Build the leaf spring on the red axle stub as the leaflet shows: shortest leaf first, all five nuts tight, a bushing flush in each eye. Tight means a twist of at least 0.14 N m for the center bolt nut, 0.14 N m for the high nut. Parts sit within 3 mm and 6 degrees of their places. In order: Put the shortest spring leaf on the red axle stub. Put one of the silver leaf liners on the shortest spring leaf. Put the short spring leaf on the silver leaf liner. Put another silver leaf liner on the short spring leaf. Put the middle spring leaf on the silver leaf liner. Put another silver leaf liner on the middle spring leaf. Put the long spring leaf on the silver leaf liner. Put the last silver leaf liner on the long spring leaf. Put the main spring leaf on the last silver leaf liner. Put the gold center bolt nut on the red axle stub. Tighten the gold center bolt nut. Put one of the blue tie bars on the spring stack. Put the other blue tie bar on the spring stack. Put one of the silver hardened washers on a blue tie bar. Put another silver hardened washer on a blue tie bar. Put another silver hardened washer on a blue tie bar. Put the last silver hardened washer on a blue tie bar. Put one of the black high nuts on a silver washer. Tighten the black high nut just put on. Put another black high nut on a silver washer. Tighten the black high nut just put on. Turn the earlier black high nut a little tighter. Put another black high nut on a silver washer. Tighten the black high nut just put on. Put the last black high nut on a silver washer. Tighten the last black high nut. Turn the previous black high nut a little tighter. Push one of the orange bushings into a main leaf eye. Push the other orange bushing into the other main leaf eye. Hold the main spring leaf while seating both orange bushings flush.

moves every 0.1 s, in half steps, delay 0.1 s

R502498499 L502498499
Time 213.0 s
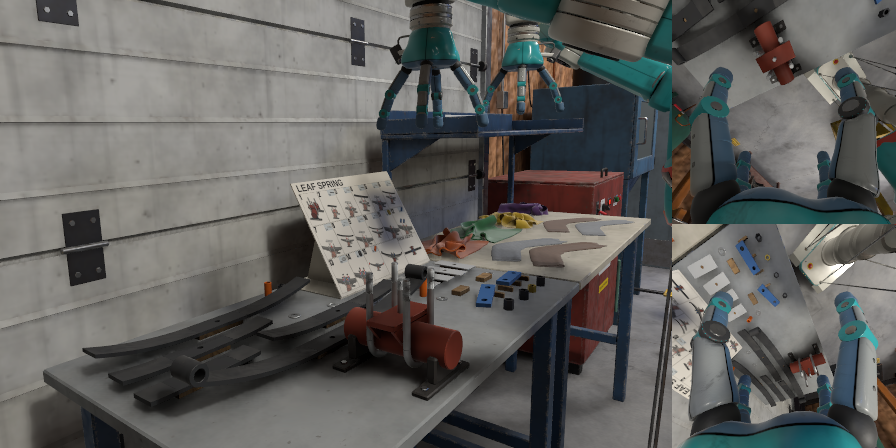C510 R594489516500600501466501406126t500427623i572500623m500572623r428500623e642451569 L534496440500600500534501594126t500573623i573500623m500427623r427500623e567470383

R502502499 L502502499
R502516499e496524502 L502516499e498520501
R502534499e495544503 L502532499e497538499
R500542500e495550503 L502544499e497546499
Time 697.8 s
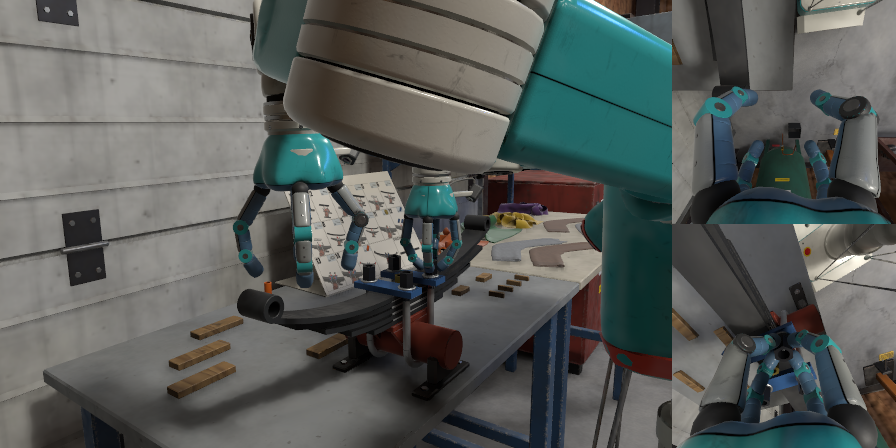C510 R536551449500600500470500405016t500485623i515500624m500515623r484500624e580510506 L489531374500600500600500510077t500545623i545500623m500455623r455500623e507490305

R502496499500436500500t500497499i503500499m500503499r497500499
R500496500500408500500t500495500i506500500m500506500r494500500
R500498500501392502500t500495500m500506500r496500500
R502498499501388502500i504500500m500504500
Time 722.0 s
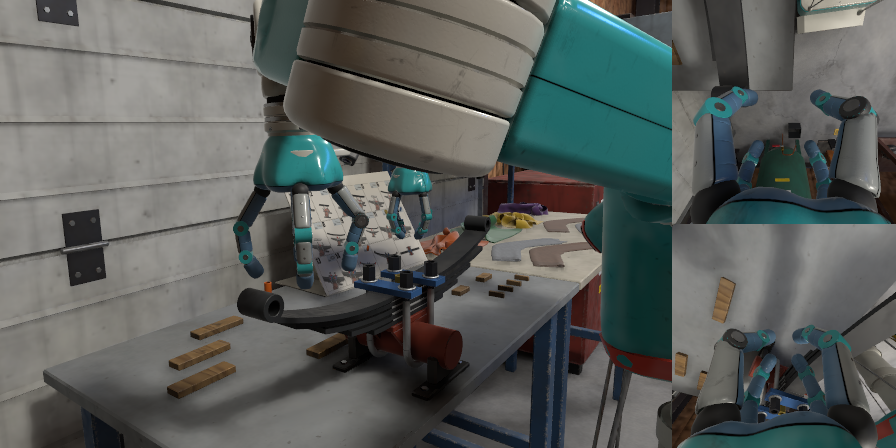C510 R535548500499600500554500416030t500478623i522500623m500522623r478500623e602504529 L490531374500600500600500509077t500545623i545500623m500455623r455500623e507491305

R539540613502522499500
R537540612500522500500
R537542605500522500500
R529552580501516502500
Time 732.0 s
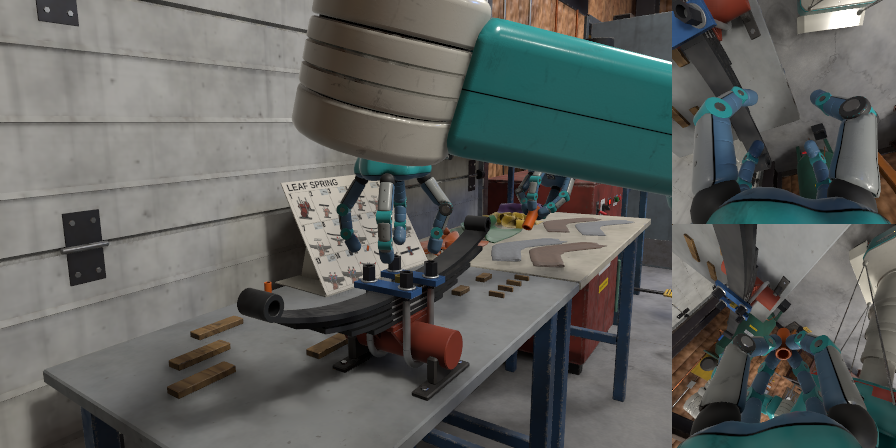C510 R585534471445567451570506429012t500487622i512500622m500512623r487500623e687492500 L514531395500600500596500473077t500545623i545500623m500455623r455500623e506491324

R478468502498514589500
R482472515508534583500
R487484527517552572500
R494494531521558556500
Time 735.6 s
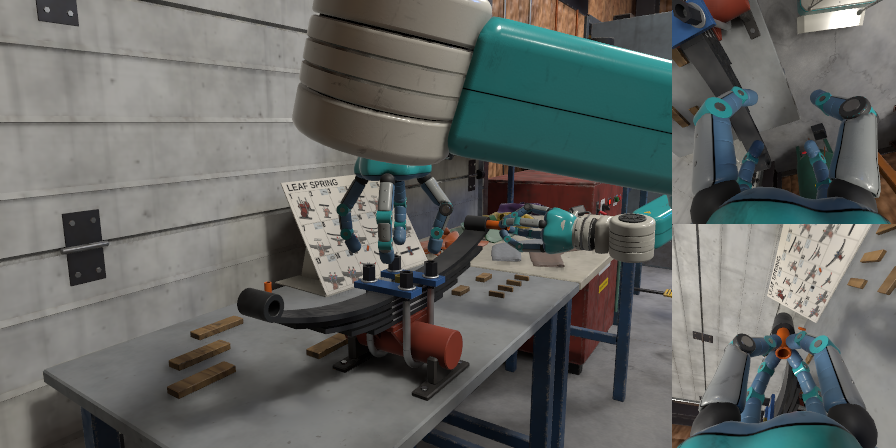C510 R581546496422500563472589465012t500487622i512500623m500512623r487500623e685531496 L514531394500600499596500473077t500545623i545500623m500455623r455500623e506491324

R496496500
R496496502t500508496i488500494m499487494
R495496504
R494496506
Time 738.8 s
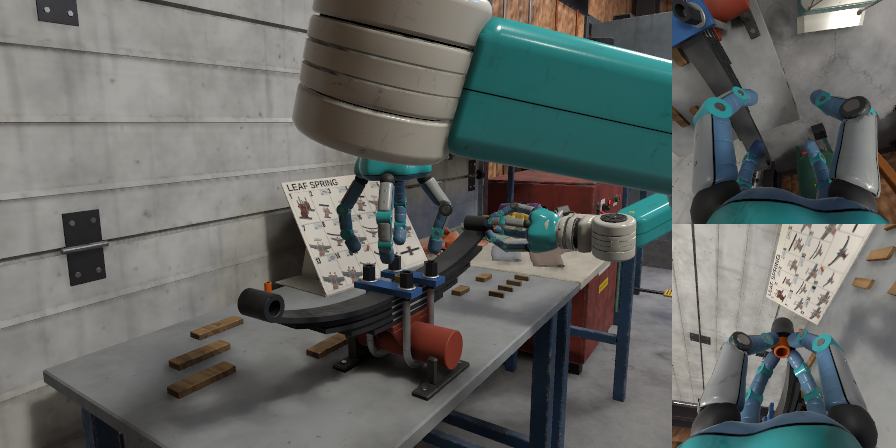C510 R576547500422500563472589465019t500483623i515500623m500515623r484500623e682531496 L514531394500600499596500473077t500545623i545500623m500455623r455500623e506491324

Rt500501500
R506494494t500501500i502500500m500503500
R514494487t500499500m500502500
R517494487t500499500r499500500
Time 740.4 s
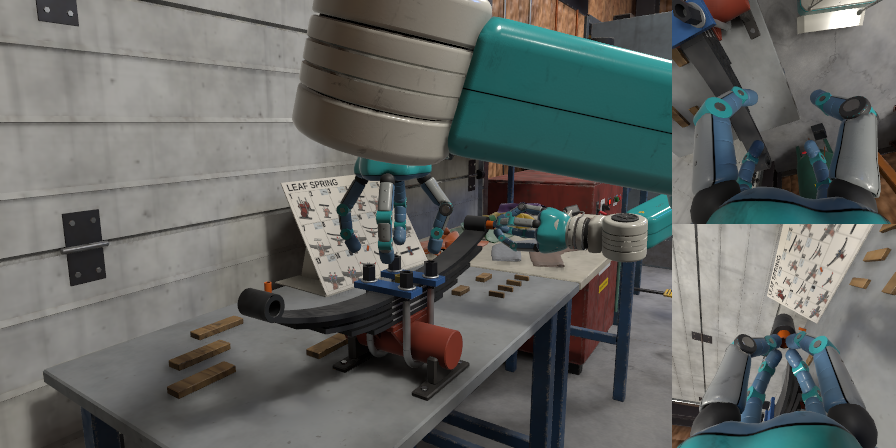C510 R579546497422500563472589465011t500487623i512500623m500512623r488500623e684531496 L514531394500600499596500473077t500545623i545500623m500455623r455500623e506491324

Rt500506497i490500495m500490495r509500495
Rt500512493i482500488m500481488r518500488
Rt500499501i501500501m500501501r499500501
R500496500t500503498i493500496m500493496r506500497
Rt500509495i485500491m500485490r514500491
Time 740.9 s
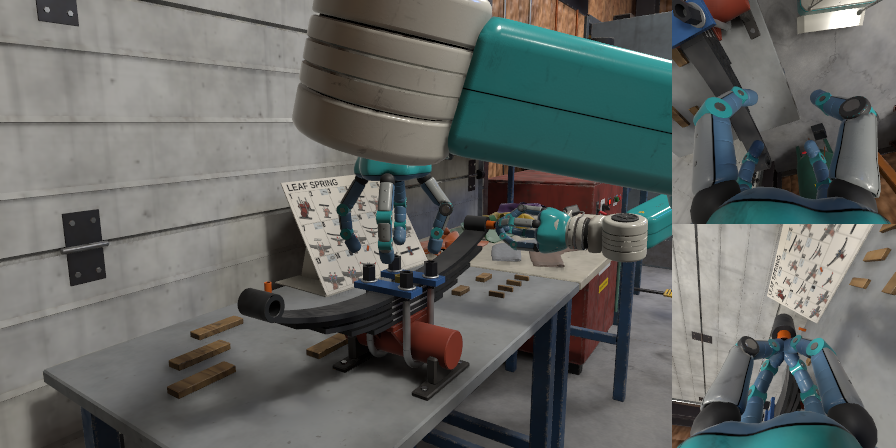C510 R579546497422500563472589465003t500491622i507500621m500508622r493500621e684531496 L514531394500600499596500473077t500545623i545500623m500455623r455500623e506491324

R497496501t500498502i503500502m500503502r497500502
R494496503m500503502
R493496505
R494496506m500501500
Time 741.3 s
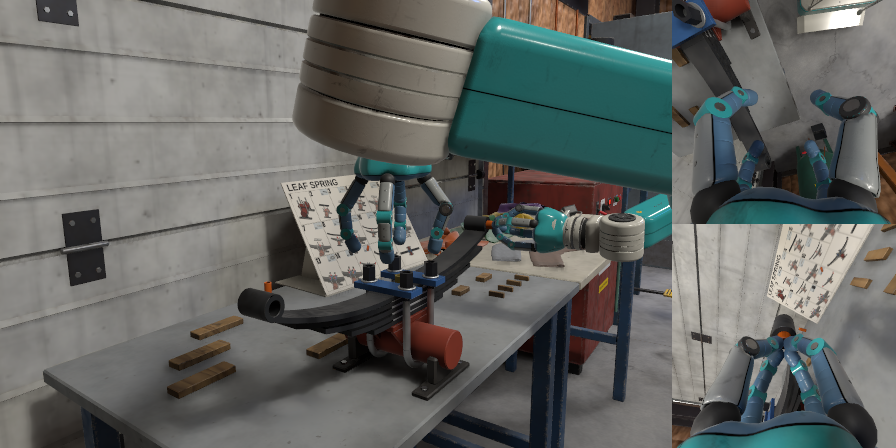C510 R578546498422500563472589465006t500490623i509500623m500509623r491500623e683531496 L514531394500600499596500473077t500545623i545500623m500455623r455500623e506491324

R494496503
R494496503
R493496505
R493496505
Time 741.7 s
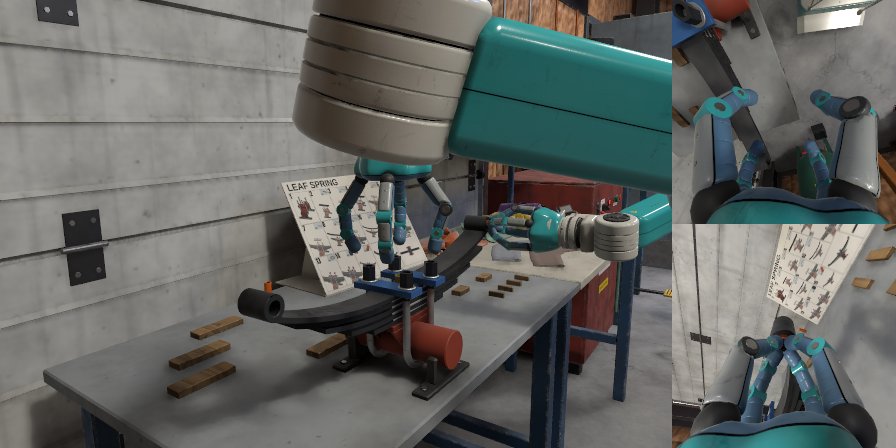C510 R576546499422500563472589465007t500489624i510500623m500510623r490500623e682531496 L514531394500600499596500473077t500545623i545500623m500455623r455500623e506491324

R495496504
R496496502
R501498498
R501496498 L500498500
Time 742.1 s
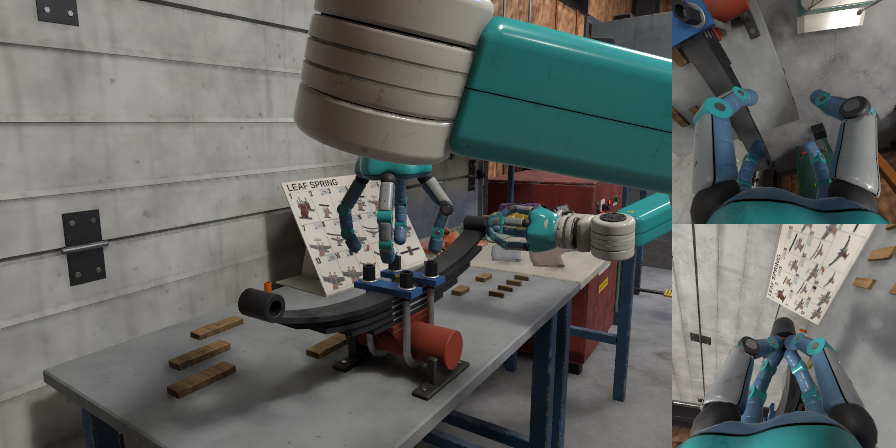C510 R575546500422500563471589465007t500490623i510500623m500510623r490500623e682531496 L514531394500600500596500473077t500545623i545500623m500455623r455500623e506491324

Rt500500499
hold
hold
hold
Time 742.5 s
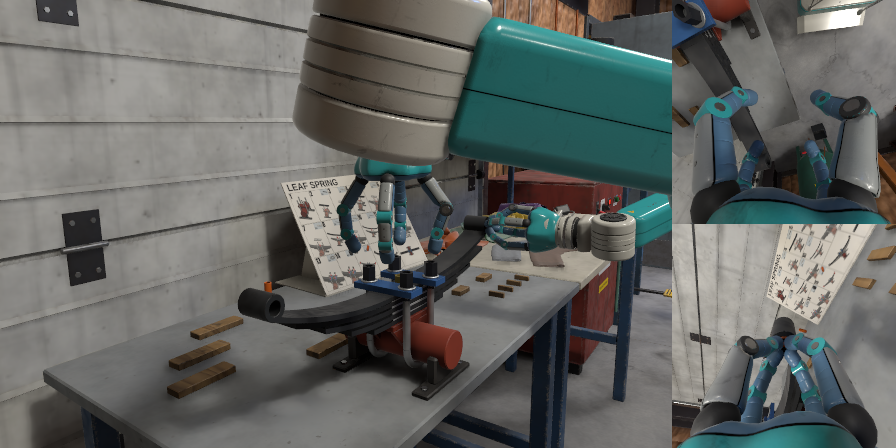C510 R575546500422500563472589465007t500490623i510500623m500510623r490500623e682531496 L514531394500600499596500473077t500545623i545500623m500455623r455500623e506491324

Rt500500501
Rt500497501i503500500m500503500r496500500
Rt500489500i512500500m500512500r487500500
Rt500488500r486500500
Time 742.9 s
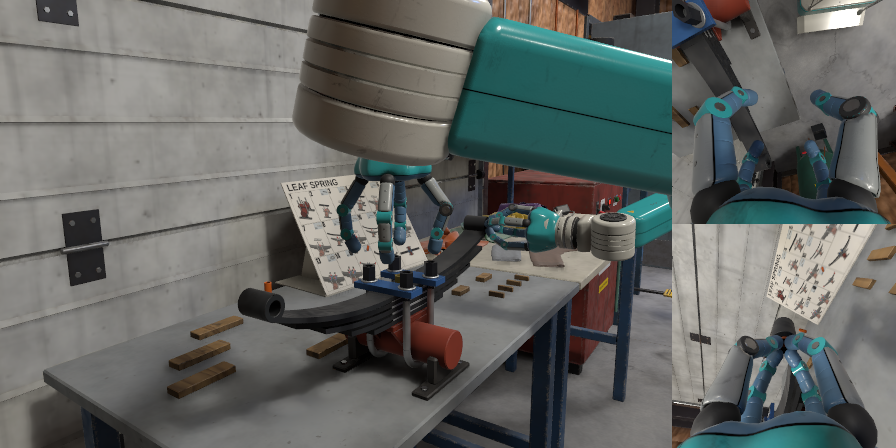C510 R575546500422500563472589465010t500488623i511500623m500511623r488500623e682531496 L514531394500600499596500473077t500545623i545500623m500455623r455500623e506491324

Rt500489500r491500500
Rt500496500i504500500r497500500
Rt500501500
R503496499t500502500 L499496497500498500500
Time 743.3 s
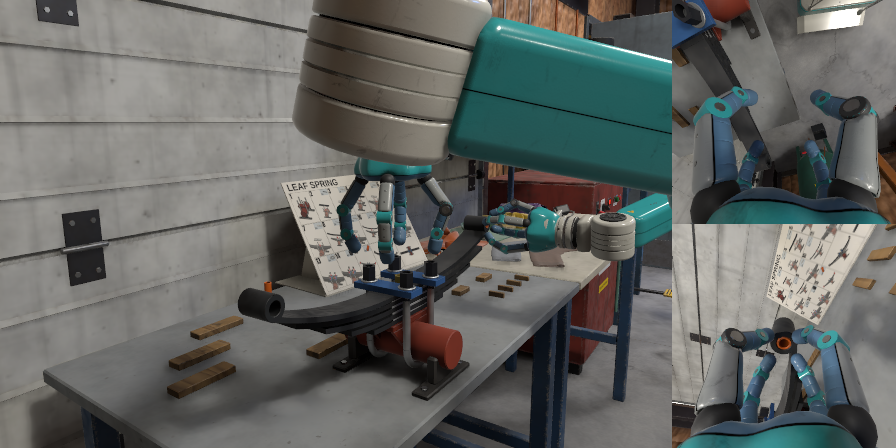C510 R575546500422500563472589465031t500477623i521500623m500521623r478500623e682531496 L514531394500600499596500473077t500545623i545500623m500455623r455500623e506491324

R517496487t500501500 L483498502500482500500
R535496474499500497500 L461498508500462500500
R561490482491500488500 L435498514500436500500
R587482501482500476500 L411498519500412500500
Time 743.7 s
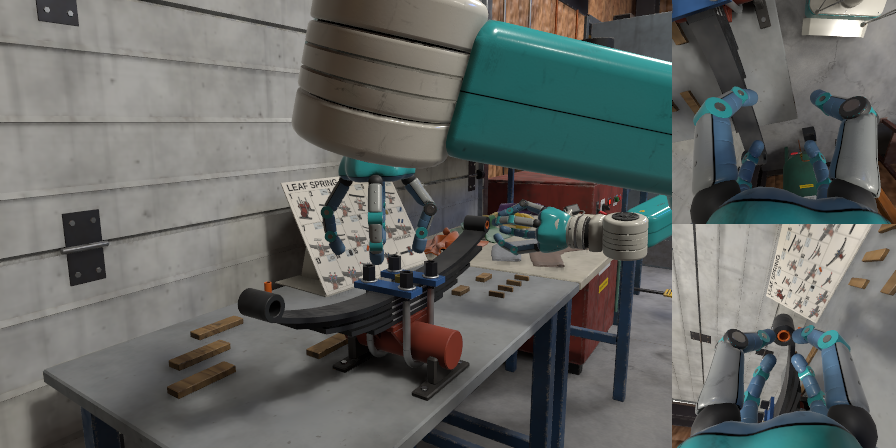C510 R581546497422503563474589463030t500478623i522500623m500522623r478500623e684531496 L508532396501600500600499494077t500545623i545500623m500455623r455500623e505491325

R601474525471498465500e598400521 L400500522499400502500
R602472544463498456500 L396500522499398502500
R599470544462500453500 L400500519501402503500
R597470539464500454500e592370476 L405500518501406503500
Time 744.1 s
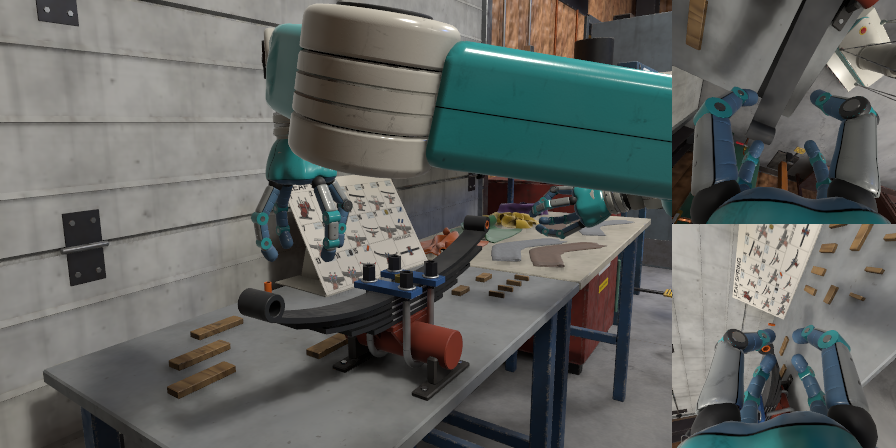C510 R603542504428538558499583444030t500478623i522500623m500522623r478500623e705511500 L486532400501600499577500564077t500545623i545500623m500455623r455500623e504493331

R598472530465500457500e578384464 L414498518499414502500
R599472519465502457500e569412459 L427498516499426502500
R602472511463502456500 L439498514501438503500
R607472501460500452500 L456498509501456503500
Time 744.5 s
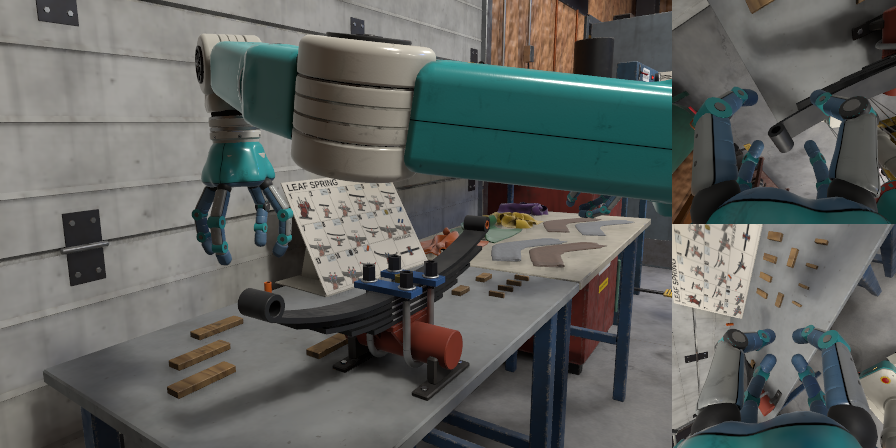C510 R625537510447572544522562425030t500478623i522500623m500522623r478500623e723487493 L468533404501600499526500597077t500545623i545500623m500455623r455500623e503495342

R611470491459500451500 L472496505502474501500
R610472480459500451500 L488496500502488501500
R605472472460500452500
R592476472465500457500 L501496498499500502500
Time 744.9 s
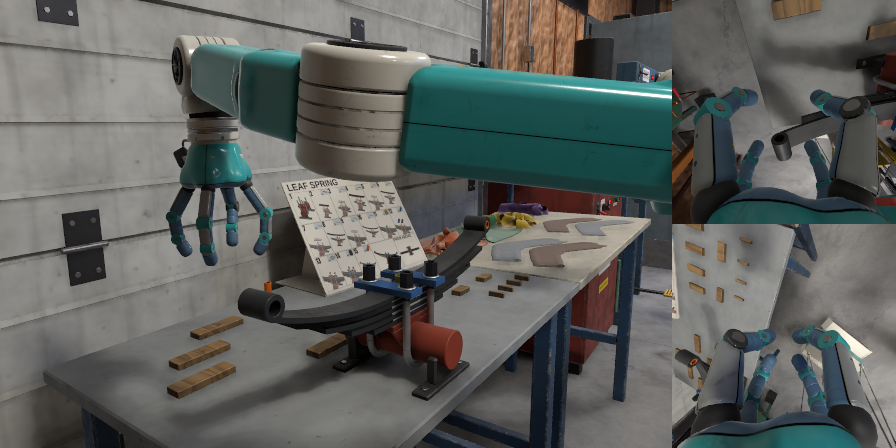C510 R652531506480597515539522410030t500478623i522500623m500522623r478500623e734479484 L463533405500600501508499600077t500545623i545500623m500455623r455500623e503495347

R571480476472500464500
R548488484482500476500
R528492491490500485500
R515494494
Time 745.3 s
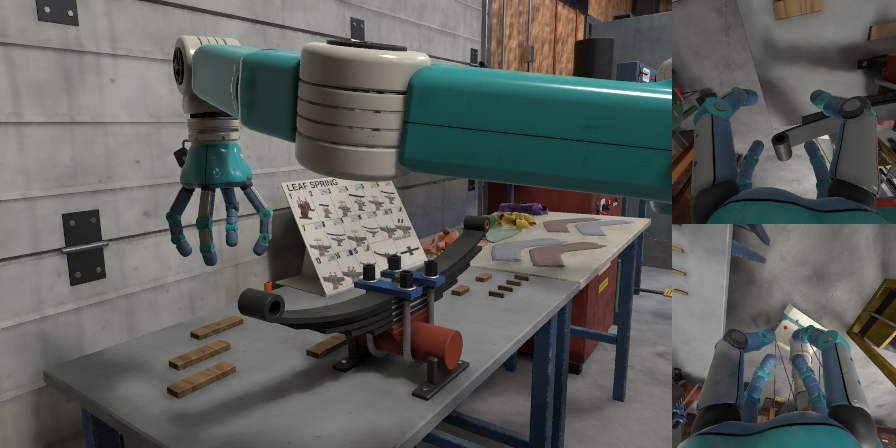C510 R663529502498600501541501409030t500478623i522500623m500522623r478500623e735478483 L462533405500600500508500600077t500545623i545500623m500455623r455500623e503495348

hold
hold
hold
hold
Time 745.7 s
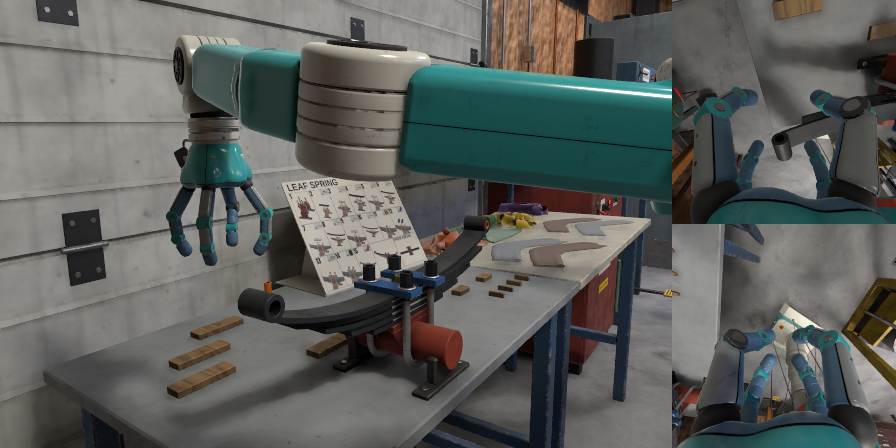C510 R664529502500600500541500409030t500478623i522500623m500522623r478500623e735478483 L462533405500600500508500600077t500545623i545500623m500455623r455500623e503495348

B501500499
B508500494
R500498500 B519500485
R497500505498500499500 B529499476
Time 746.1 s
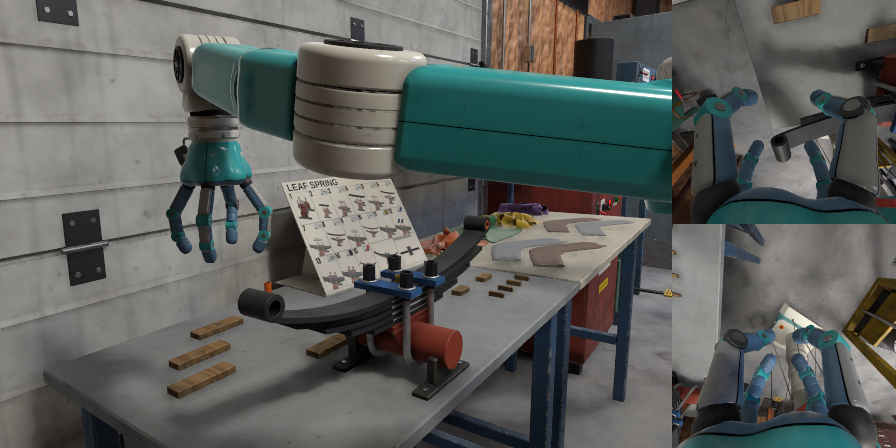C510 R665528503500600500540500408030t500478623i522500623m500522623r478500623e734478484 L462532409500600500509500600077t500545623i545500623m500455623r455500623e502495350

R500500504 L501500507 B539499468
L501498503 B548498462
L499498502 B555497458
B561496455
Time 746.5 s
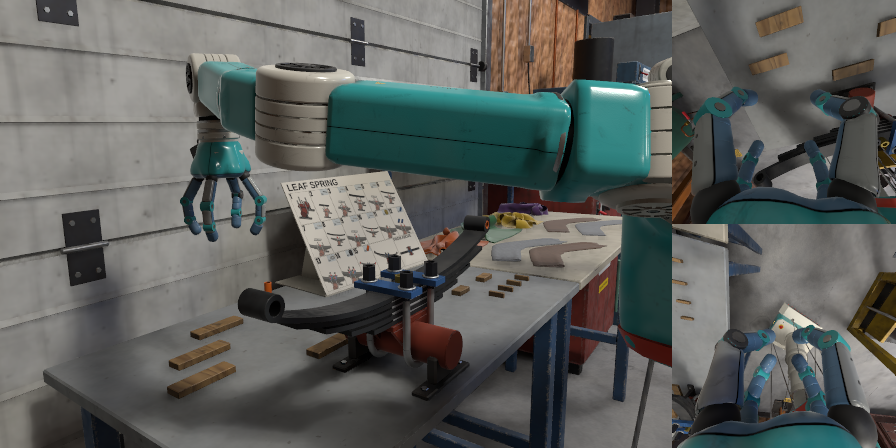C510 R668529516500600500530500405030t500478623i522500623m500522623r478500623e735478489 L456533444500600500520500598077t500545623i545500623m500455623r455500623e491495377

B564494454
B564494458
B562492467
B557492474
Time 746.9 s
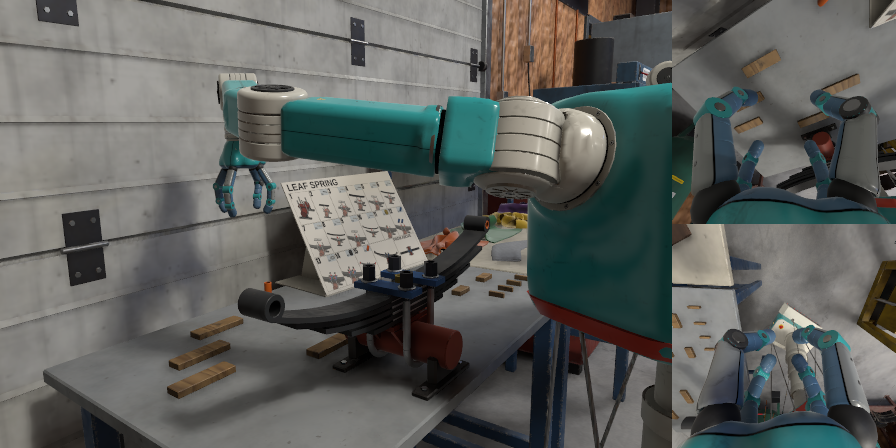C510 R676529533500600499512499401030t500478623i522500623m500522623r478500623e738478494 L455533500500600500537500593077t500545623i545500623m500455623r455500623e478495427

B552491482
R500496498 L499494494 B545490490
B536490497
B525489505
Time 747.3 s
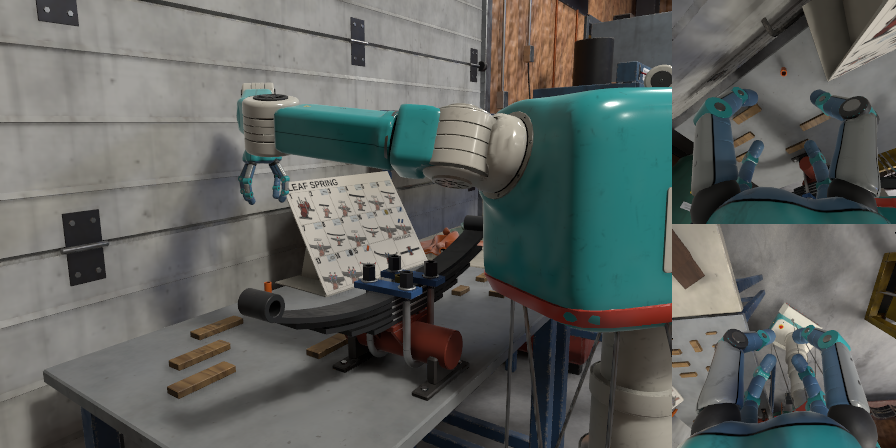C510 R682529546500600499501499400030t500478623i522500623m500522623r478500623e739478499 L459533539500600500548500588077t500545623i545500623m500455623r455500623e473495466

L503494492 B514488514
hold
hold
hold
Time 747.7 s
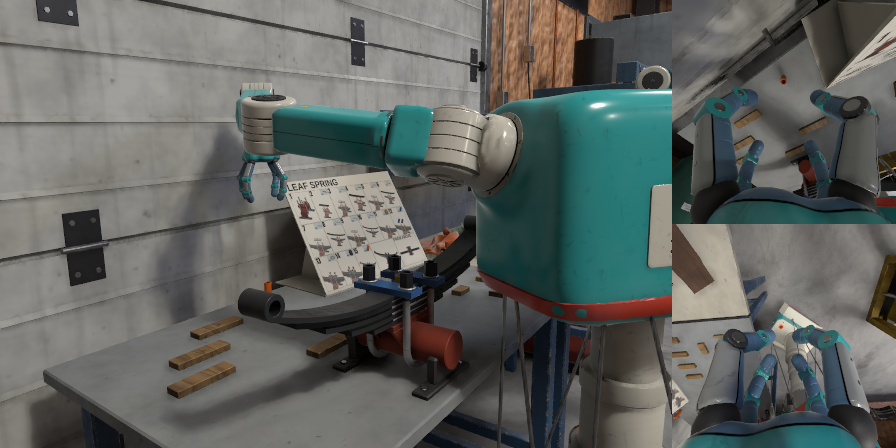C510 R680529550500600499502499400030t500478623i522500623m500522623r478500623e738478505 L456533541500600500546500589077t500545623i545500623m500455623r455500623e471495472

hold
hold
hold
hold
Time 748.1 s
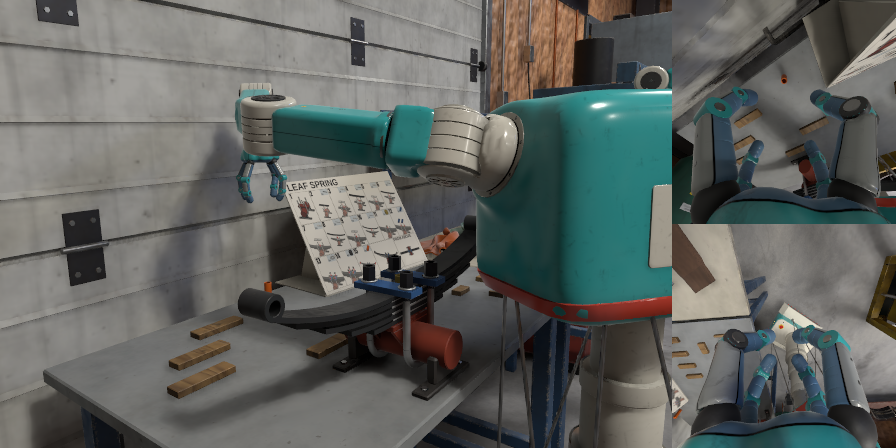C510 R680529551500600499502499400030t500478623i522500623m500522623r478500623e738478507 L456533540500600500546500589077t500545623i545500623m500455623r455500623e471495471

hold
hold
L500516498500490500500t500498500i498500500m500502500r502500500 B500500500
L500538498500478500500t500490500i490500500m500510500r510500500
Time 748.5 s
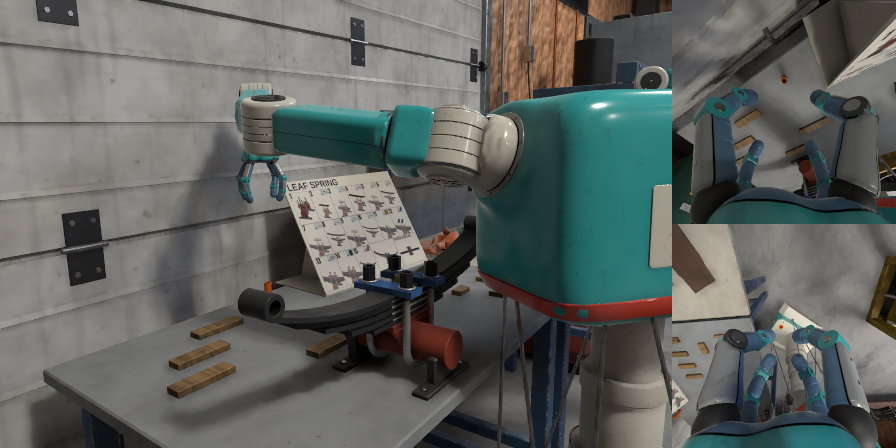C510 R680529551500600499502499400030t500478623i522500623m500522623r478500623e737478507 L456533540500600500545500589077t500545623i545500623m500455623r455500623e471495471

L502564496500466500500t500488500i488500500m500512500r512500500
L502584496500454500500t500488500i488500500m500512500r512500500
R500498500 L502594498500448500500t500488500i488500500m500512500r512500500
L500592496500450500500t500488500i488500500m500512500r513500500
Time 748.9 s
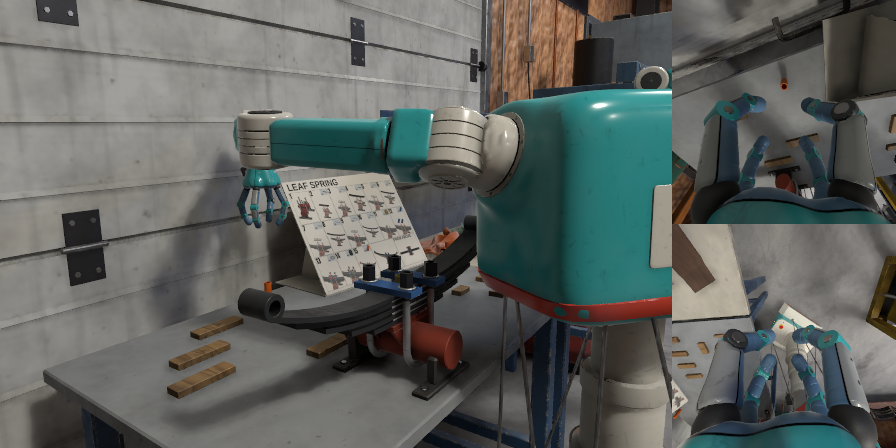C510 R680529551500600499502499400030t500478623i522500623m500522623r478500623e737478507 L457550540500600500517500598052t500532623i533500623m500467623r467500623e470501469

L502580496500456500500t500497499i494500498m500506498r506500498
L502562496500466500500t500489496i483500494m500517494r517500494
L500542498500476500500t500499499i497500499m500503499r503500499
L500522498500486500500t500491497i487500495m500513495r513500495
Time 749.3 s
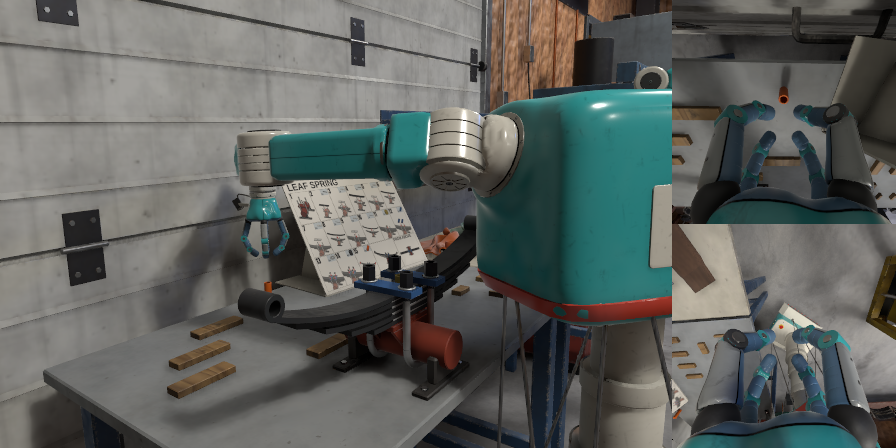C510 R680529551500600499502499400030t500478623i522500623m500522623r478500623e737478507 L457567540500600499487501599027t500521621i519500620m500481620r481500620e469509469

L500508498502494500500t500502502i504500503m500497503r496500503
Lt500497499i494500498m500506498r506500498
L500496498500500500500t500504503i506500504m500494504r494500504
Li505500502m500495502r495500502
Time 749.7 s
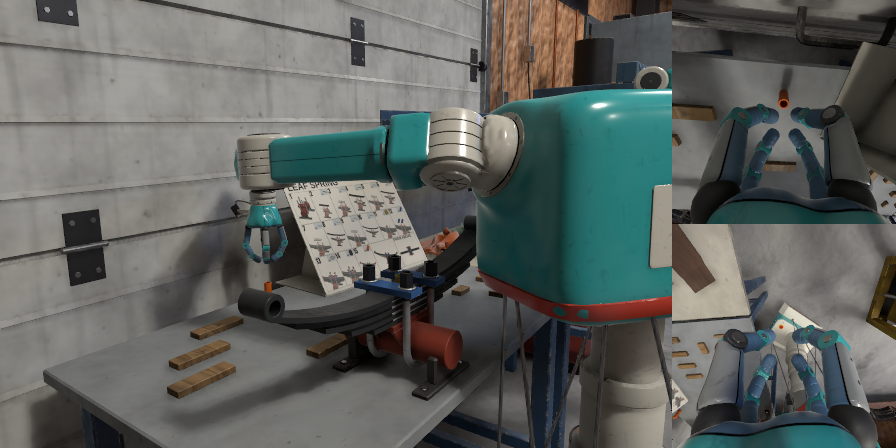C510 R680529551500600499502499400030t500478623i522500623m500522623r478500623e737478507 L457569540500600500482500598021t500519621i516500620m500484620r484500620e469511468

Lt500503502
hold
hold
hold
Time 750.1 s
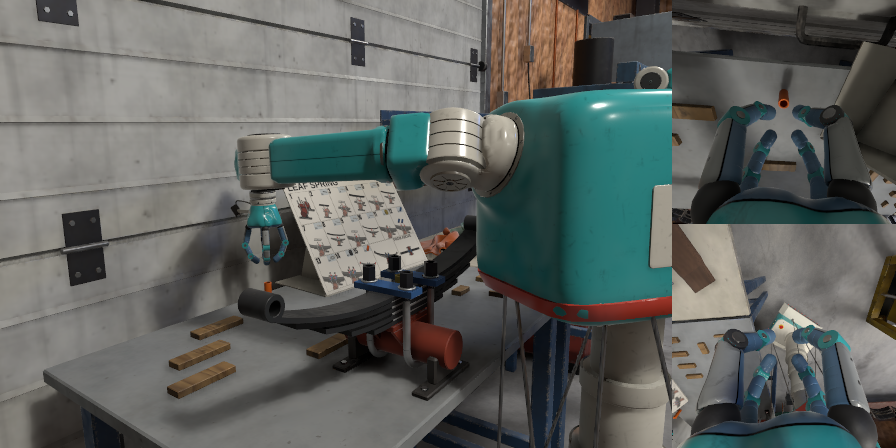C510 R680529551500600499502499400030t500478623i522500623m500522623r478500623e737478507 L457569540500600500482500598030t500522623i521500623m500479623r478500623e470511469

hold
hold
L500494500
hold
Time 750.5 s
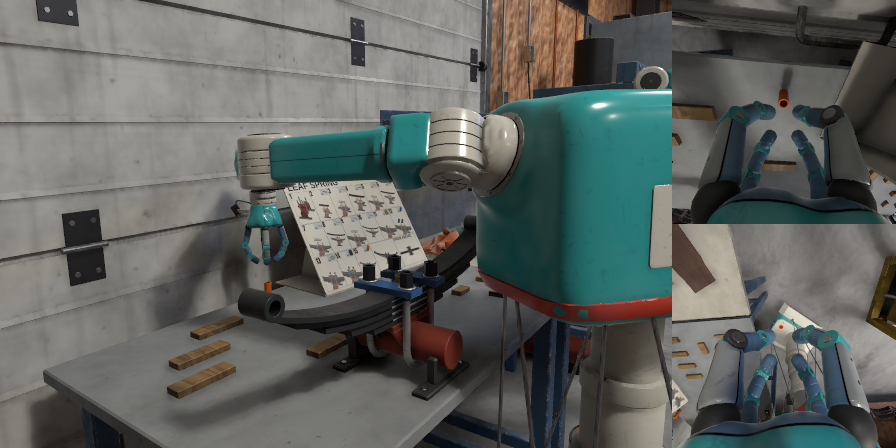C510 R680529551500600499502499400030t500478623i522500623m500522623r478500623e737478507 L457569540500600500483500598030t500522623i522500623m500478623r478500623e470511469

hold
hold
L500522496
L500546496
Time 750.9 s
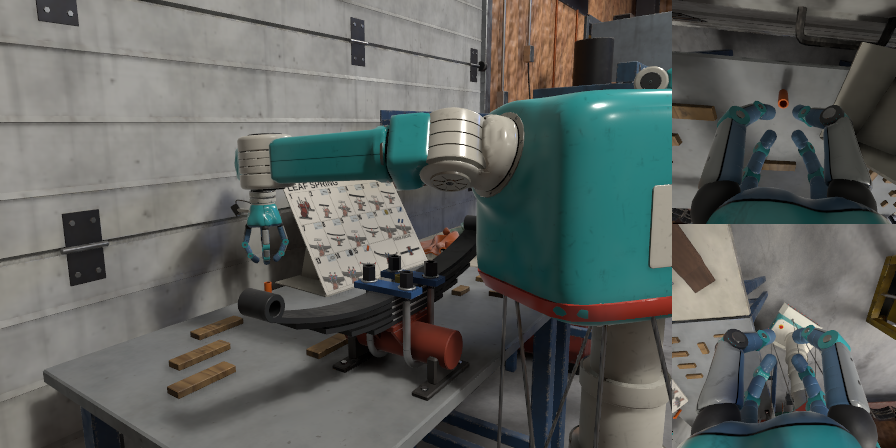C510 R680529551500600499502499400030t500478623i522500623m500522623r478500623e737478507 L457571540500600500483500598030t500522623i522500623m500478623r478500623e470511469

L500554496
L502552498
L500540498
L500528498
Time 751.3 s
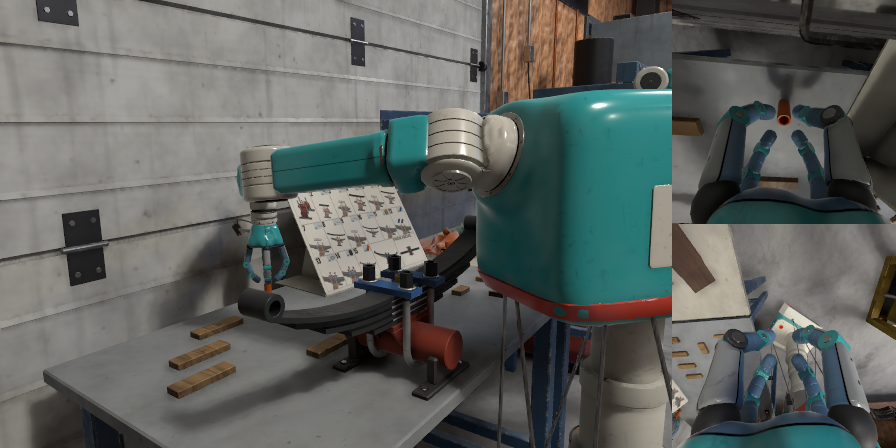C510 R680529551500600499502499400030t500478623i522500623m500522623r478500623e737478507 L457582539500600500483500598030t500522623i522500623m500478623r478500623e470516469

L500512498
L500502498
hold
hold
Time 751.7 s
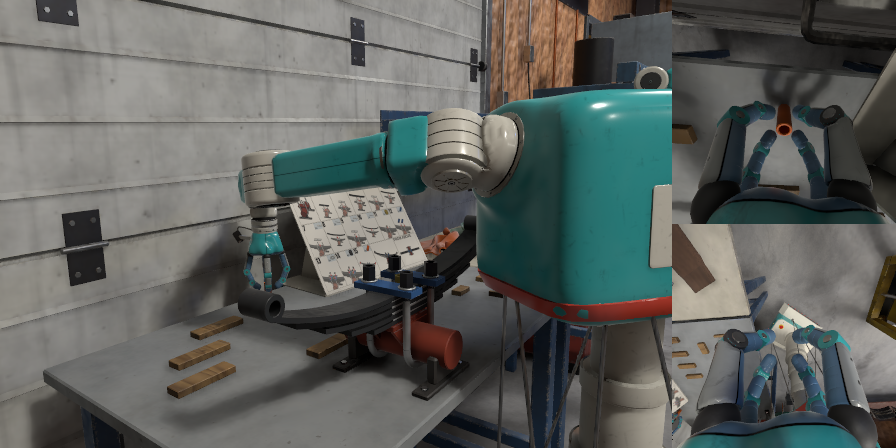C510 R680529551500600499502499400030t500478623i522500623m500522623r478500623e737478507 L457585539500600500483500598030t500522623i522500623m500478623r478500623e471518470

Lt500495500i496500500m500503500r504500500
Lm500504500
Lt500495500i495500500m500504500r505500500
Lt500495500i495500500m500504500r505500500
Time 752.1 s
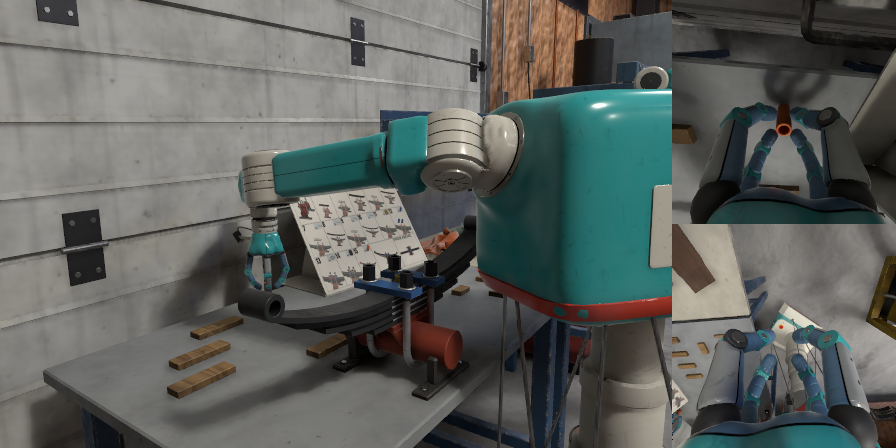C510 R680529551500600499502499400030t500478623i522500623m500522623r478500623e737478507 L457585539500600500483500598024t500518623i519500623m500481623r481500623e471518470

Lt500495500i495500500m500504500r505500500
Lt500495500i495500500m500505500r505500500
Lt500495500i495500500m500505500r505500500
Lt500499500i499500500m500500499r503500500
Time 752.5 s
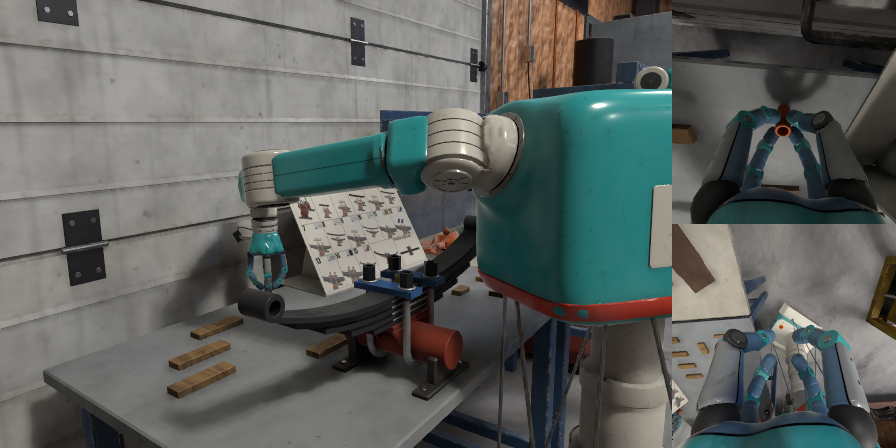C510 R680529551500600499502499400030t500478623i522500623m500522623r478500623e737478507 L457585539500600500483500598015t500513624i514500624m500484624r486500623e471518470

Lt500496497i495500497m500505497r505500497
Lt500492495i489500494m500511494r510500494
Lt500490494i486500492m500514493r513500492
hold
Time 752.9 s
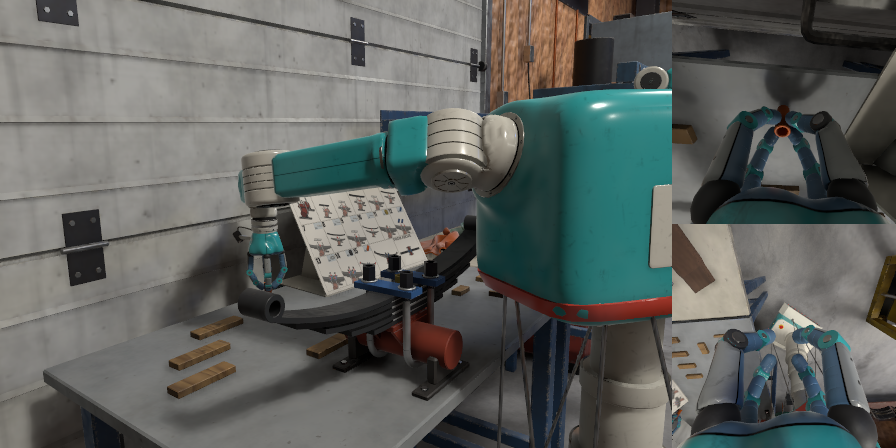C510 R680529551500600499502499400030t500478623i522500623m500522623r478500623e737478507 L457585539500600500483500598013t500511623i513500623m500485623r487500623e471518470

Lt500492496r512500494
hold
hold
L506474497500496500500
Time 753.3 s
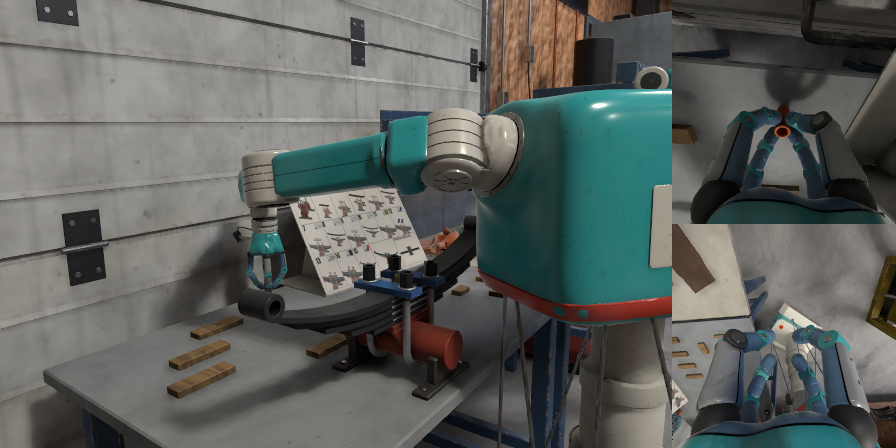C510 R680529551500600499502499400030t500478623i522500623m500522623r478500623e737478507 L457585539500600500483500598013t500511623i513500623m500485623r487500623e471518470

L515450496500490500500
L531426492500480500500
L548406487500472500500
L554396484500466500500
